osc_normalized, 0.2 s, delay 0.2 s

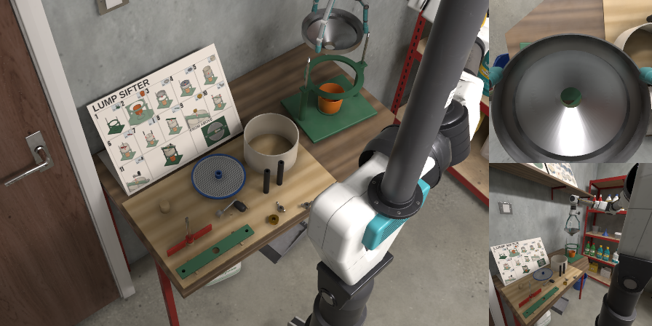R 541 -522 363, -1 1 -100, 67 74 0, 168, tips 0 -90 200, 78 46 200, -78 46 200. Base. Camera -273 545 1543, 44 -40 -81, -67 -74 0

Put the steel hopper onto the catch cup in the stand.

[-0.002, -0.036, -0.260, 0.000, 0.000, 0.000, -0.75, 0.000, 0.000, 0.000, 0.000, 0.000, 0.000, 0.000, 0.000, 0.000, 0.000, 0.000, 0.000]
